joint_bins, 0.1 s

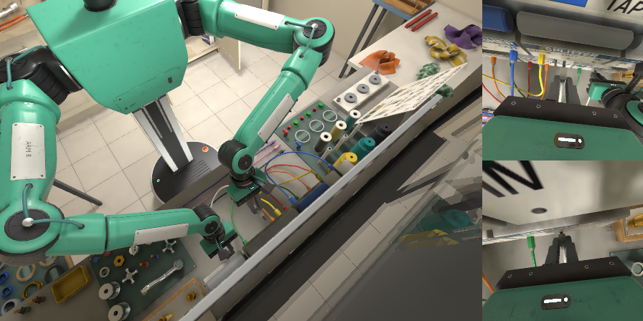R joints 90 21 -126 89 -127 49 -88, 684 -106 94, 49 0 -87, 0 -100 0, 13. L joints 95 23 -107 101 -119 69 -96, 648 38 254, 49 -2 -87, -6 -100 0, 13. Torso joints 788. Base. Camera 756 -107 923, -35 28 -89, 63 78 0

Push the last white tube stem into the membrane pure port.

128 129 131 126 131 129 123 0 129 128 129 128 130 129 127 3 125 128 128 128
